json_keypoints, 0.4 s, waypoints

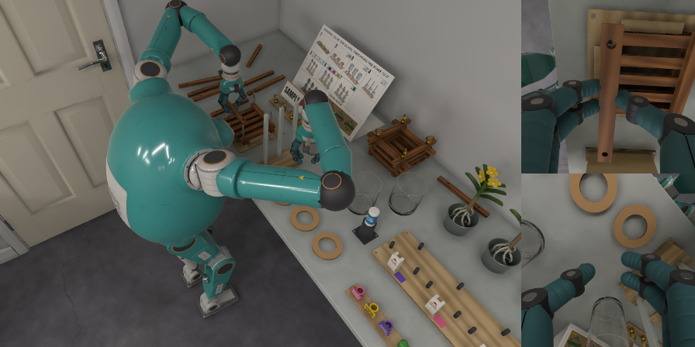R 351 -234 204, -1 -1 -100, -70 71 0, 25, tips 0 -22 146, 12 21 147, -12 20 146. L 307 176 134, -1 0 -100, 100 0 -1, 12, tips 0 15 144, 12 -14 146, -12 -14 146. Base. Camera -240 -866 1178, 34 53 -78, 84 -54 1
{"right": {"points": [351.4, -233.1, 324.4, 366.6, -250.5, 204.4, 334.7, -218.1, 204.3], "thumb": [0.0, -21.9, 145.7], "index": [11.5, 21.0, 146.7], "middle": [-11.5, 20.4, 146.2]}, "left": {"points": [308.3, 176.0, 254.2, 322.6, 176.3, 134.0, 290.8, 176.4, 134.4], "thumb": [0.0, 14.9, 144.1], "index": [11.5, -14.0, 145.7], "middle": [-11.5, -13.9, 145.7]}, "base": [0.0, 0.0, 0.000]}

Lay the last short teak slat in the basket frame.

{"right": {"points": [351.6, -233.1, 324.4, 366.7, -250.4, 204.4, 335.0, -218.2, 204.3], "thumb": [0.0, -21.3, 145.7], "index": [11.5, 20.5, 146.6], "middle": [-11.5, 20.5, 146.2]}, "left": {"points": [308.2, 175.9, 243.9, 316.7, 176.3, 123.8, 296.7, 176.4, 124.0], "thumb": [0.0, -7.7, 133.0], "index": [11.5, 5.4, 137.2], "middle": [-11.5, 6.5, 136.2]}}
